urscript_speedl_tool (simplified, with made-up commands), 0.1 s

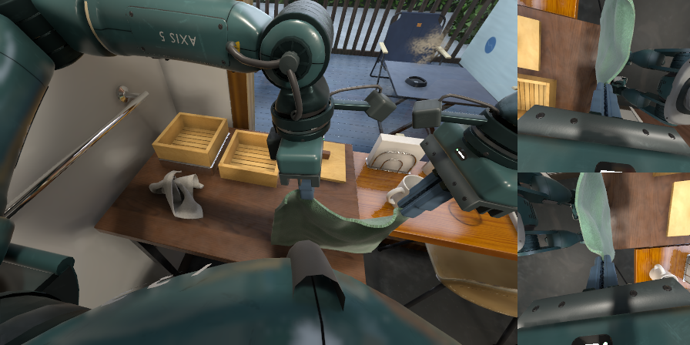R 231 274 172, -21 98 1, 10 1 100, 4. L 79 272 203, 21 98 -6, -26 -1 -97, 3. Base. Head 11 49. Camera 533, 0 75 66, 100 0 0

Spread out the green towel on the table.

right: speedl(in_tool([0.000, -0.015, -0.008, 0.02, 0.10, 0.33]), a=5)
right: rq_move(242)
left: speedl(in_tool([0.009, 0.009, -0.007, 0.02, 0.05, -0.12]), a=5)
left: rq_move(255)
set_base([0.000, 0.000, 0.00])
set_head([0.00, 0.00])
